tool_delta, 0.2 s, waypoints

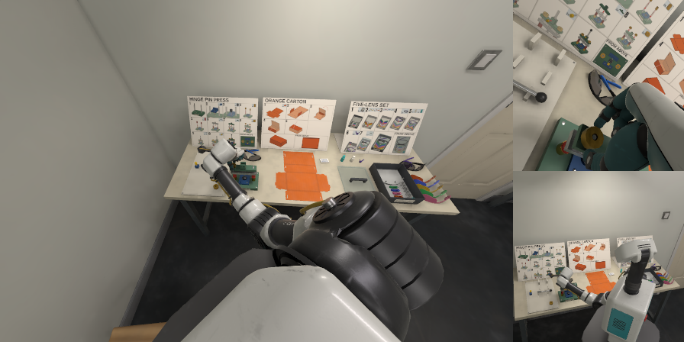R -115 632 552, 0 100 0, 16 0 99, 17, tips 13 24 124, 15 68 125, 6 44 66, -10 41 57, -22 41 52. Base. Head -41 51. Camera 763, 0 78 63, 100 0 0

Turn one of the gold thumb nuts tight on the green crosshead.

R500502500500500441501t501499500i500501500m500500505r500499505l501499505 B500500500
